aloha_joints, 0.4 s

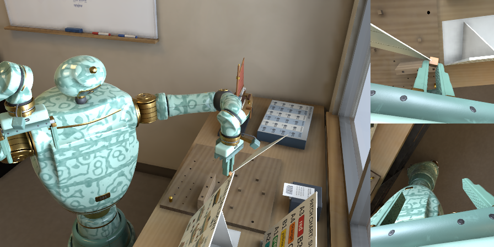R joints 148 47 -86 112 -97 144 -160, 303 -199 1278, 0 0 -100, 0 -100 0, 110. L joints 103 68 -77 107 -132 133 11, 448 366 1071, 0 -1 -100, 34 -94 1, 15. Torso joints 305. Base. Camera 1168 -246 1800, -74 45 -50, 53 85 -1
[1.793, 1.191, -1.352, 1.860, -2.307, 2.317, 0.186, 0.13, 2.591, 0.816, -1.508, 1.961, -1.695, 2.506, -2.798, 1.00, 0.305, 0.000, 0.000, 0.000]

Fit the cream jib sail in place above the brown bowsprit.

[1.793, 1.196, -1.352, 1.863, -2.305, 2.316, 0.185, 0.00, 2.592, 0.813, -1.504, 1.963, -1.692, 2.506, -2.792, 1.00, 0.305, -0.002, 0.000, 0.012]
